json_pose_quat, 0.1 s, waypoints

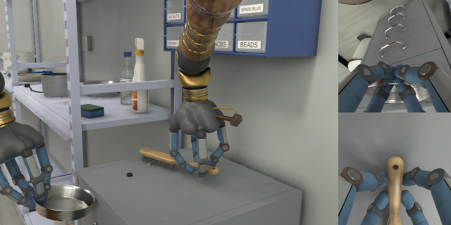R 728 43 38, 13 5 -99, -90 43 -10, 27, tips 0 -24 178, 25 1 178, 1 23 178, -23 -1 177. L 347 148 -6, 28 -22 -93, -28 91 -30, 4, tips 0 12 178, 11 0 179, 0 -11 179, -10 -1 179. Camera 253 -629 350, 48 85 -21, 87 -49 1
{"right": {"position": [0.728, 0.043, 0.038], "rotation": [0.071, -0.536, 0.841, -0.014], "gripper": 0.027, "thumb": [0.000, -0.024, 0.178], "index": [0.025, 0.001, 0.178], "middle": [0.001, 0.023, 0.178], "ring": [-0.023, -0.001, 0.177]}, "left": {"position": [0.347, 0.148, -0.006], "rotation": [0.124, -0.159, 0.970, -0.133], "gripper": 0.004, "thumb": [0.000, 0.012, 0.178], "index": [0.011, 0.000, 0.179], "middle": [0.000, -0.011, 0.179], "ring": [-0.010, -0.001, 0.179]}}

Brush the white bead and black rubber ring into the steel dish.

{"right": {"position": [0.710, 0.038, 0.038], "rotation": [0.035, -0.537, 0.843, -0.003], "gripper": 0.012, "thumb": [0.002, -0.002, 0.165], "index": [-0.009, -0.009, 0.155], "middle": [-0.007, -0.009, 0.156], "ring": [0.007, 0.005, 0.157]}, "left": {"rotation": [0.128, -0.162, 0.969, -0.133], "gripper": 0.000, "thumb": [0.000, -0.010, 0.163], "index": [-0.020, -0.010, 0.157], "middle": [0.006, 0.026, 0.150], "ring": [0.025, 0.003, 0.151]}}
